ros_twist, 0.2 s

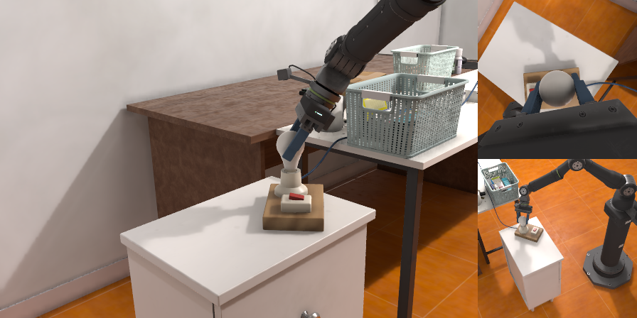R 221 707 129, -39 37 -85, 68 73 0, 55. Camera -519 27 450, 63 71 -32, 74 -67 -4

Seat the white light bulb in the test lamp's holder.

twist: {linear: {x: 0.006, y: 0.003, z: 0.003}, angular: {x: -0.04, y: 0.00, z: -0.57}}
gripper: {position: 0.052}
